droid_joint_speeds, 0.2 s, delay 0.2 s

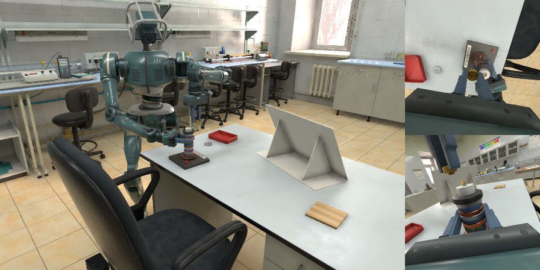R joints 38 -4 -56 56 -41 19 -111, 546 209 115, 42 91 1, 91 -42 0, 45. L joints 85 41 -78 83 84 -98 69, 534 239 215, 0 1 -100, 47 -88 -1, 22. Torso joints 374. Base. Camera 1824 99 618, -93 12 -35, 13 99 0

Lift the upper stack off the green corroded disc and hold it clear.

[0.01, 0.01, -0.02, 0.03, 0.00, -0.02, 0.02, 0.68, -0.18, 0.36, 0.00, 0.12, -0.05, 0.18, -0.98, 1.00, 0.000, 0.000, 0.000, 0.00]
